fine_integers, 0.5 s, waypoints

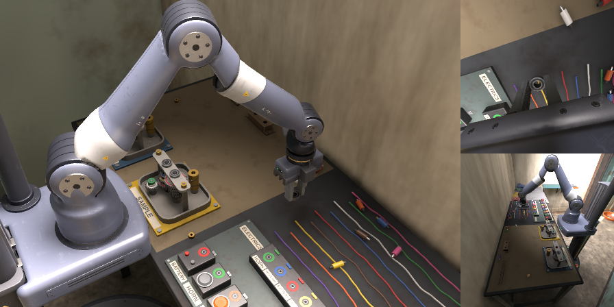R 526 -157 88, 1 0 -100, 100 0 1, 27. Base. Camera -48 -752 939, 40 63 -67, 85 -53 1
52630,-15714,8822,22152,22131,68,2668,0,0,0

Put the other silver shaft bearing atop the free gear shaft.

43980,2253,11550,22191,22157,94,140,-9,-9,0
